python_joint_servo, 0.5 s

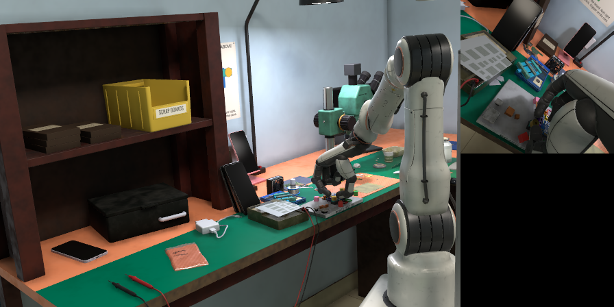R joints 59 -7 128 33 42 -84, 391 -340 31, 2 -2 -100, 96 -29 3, 7, tips 23 47 155, 28 86 158, 9 64 99, -14 59 88, -30 58 80. Torso joints 269. Camera -201 1183 560, 52 -83 -22, -86 -51 -8
arm.servo_j([1.024, -0.121, 2.231, 0.570, 0.731, -1.460])
arm.gripper.move(0.007)
arm.move_thumb(0.023, 0.047, 0.155)
arm.move_index(0.028, 0.086, 0.158)
arm.move_middle(0.009, 0.064, 0.099)
arm.move_ring(-0.014, 0.059, 0.088)
arm.move_little(-0.030, 0.058, 0.080)
torso.move(0.269)

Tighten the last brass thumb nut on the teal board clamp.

arm.gripper.move(0.000)
arm.move_thumb(0.015, 0.058, 0.154)
arm.move_index(0.036, 0.075, 0.157)
arm.move_ring(-0.014, 0.059, 0.089)
arm.move_little(-0.030, 0.058, 0.079)
